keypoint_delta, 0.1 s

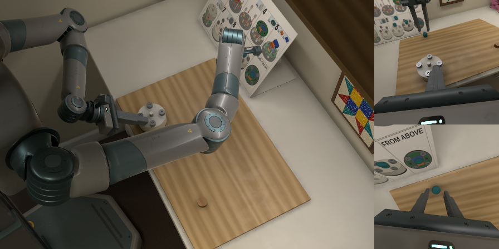R 104 1472 1024, -1 100 -1, 1 -1 -100, 47. L -182 1461 896, 77 61 19, 24 0 -97, 0. Base. Camera 1534, -2 86 52, 100 2 0

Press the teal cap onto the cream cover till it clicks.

R502518501 L501503500498502501498501501 B500500500
